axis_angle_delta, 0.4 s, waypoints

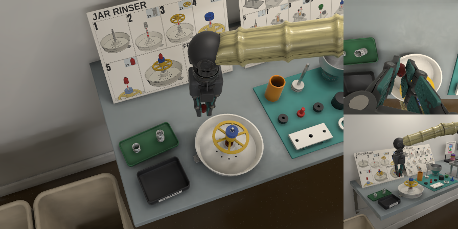R 799 24 144, -1 -1 -100, -53 -85 1, 15. Camera 416 369 975, 43 -27 -86, -57 -82 -3

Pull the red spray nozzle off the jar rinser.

position: 5.1 1.2 -4.6; rotation: -0.01 -0.03 -1.00 16.6; gripper: 0.0
